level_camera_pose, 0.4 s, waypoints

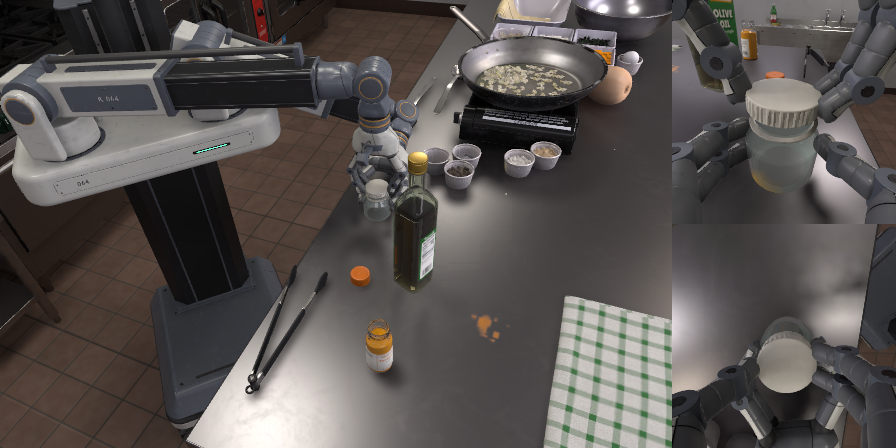R 38 683 854, 2 100 0, -93 2 36, 41, tips 0 -28 145, 12 30 146, -12 30 146. L 37 732 862, -31 29 -91, -95 0 32, 52, tips 0 34 145, 12 -35 146, -12 -36 146. Camera 1664, -5 68 73, 100 7 0
R510671463502600500407502536041t500500500i500500500m500500500 L509683466469529409405500532052t500500500i500500500m500500500

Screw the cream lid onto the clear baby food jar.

R509671463500600500407500536026t500528489i500475492m500477493 L509684465469529409405501532037t500470490i500525494m500526494
